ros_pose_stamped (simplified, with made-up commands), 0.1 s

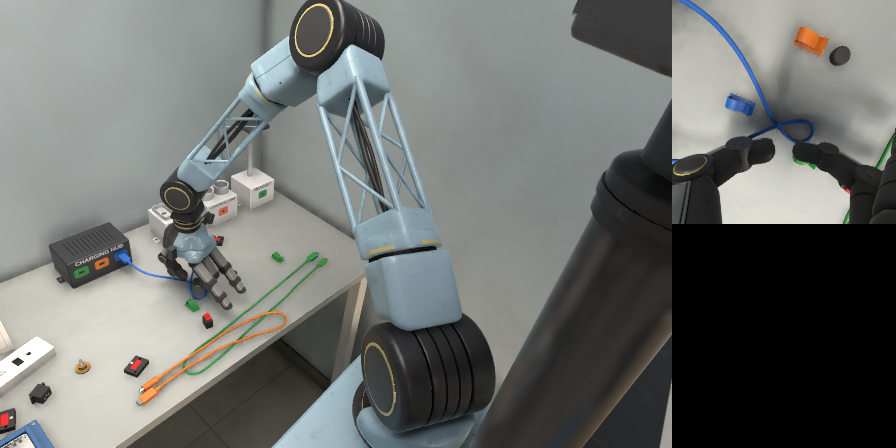R 696 -113 40, 5 -1 -100, -97 -25 -4, 18, tips 0 -22 158, 30 125 157, 0 19 160, -30 125 157. Base. Camera -37 425 879, 43 -69 -58, -79 -60 12
pose: {position: {x: 0.6956, y: -0.1129, z: 0.0400}, orientation: {x: -0.791, y: 0.611, z: -0.022, w: 0.009}}
gripper: {position: 0.0180}
thumb: {thumb_x: 0.0000, thumb_y: -0.0219, thumb_z: 0.1580}
index: {index_x: 0.0303, index_y: 0.1249, index_z: 0.1568}
middle: {middle_x: 0.0000, middle_y: 0.0195, middle_z: 0.1600}
ring: {ring_x: -0.0303, ring_y: 0.1249, ring_z: 0.1568}
base: {forward: 0.0000, left: 0.0000, turn_left: 0.000}

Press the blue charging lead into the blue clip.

pose: {position: {x: 0.6942, y: -0.1140, z: 0.0324}, orientation: {x: -0.805, y: 0.594, z: 0.000, w: 0.000}}
gripper: {position: 0.0183}
thumb: {thumb_x: 0.0000, thumb_y: -0.0215, thumb_z: 0.1580}
index: {index_x: 0.0303, index_y: 0.1250, index_z: 0.1571}
middle: {middle_x: 0.0000, middle_y: 0.0195, middle_z: 0.1599}
ring: {ring_x: -0.0303, ring_y: 0.1250, ring_z: 0.1571}
